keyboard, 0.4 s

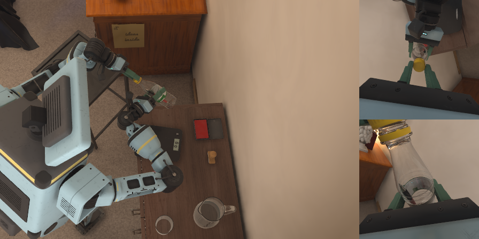R 38 1494 761, 66 3 75, 51 -75 -42, 62. L -66 1416 776, 76 61 -23, -48 76 45, 31. Camera 1754, 8 92 38, 100 -9 0

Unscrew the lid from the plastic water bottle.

R> x2 L> a1 r1 w1 k36 q29 j10 x5
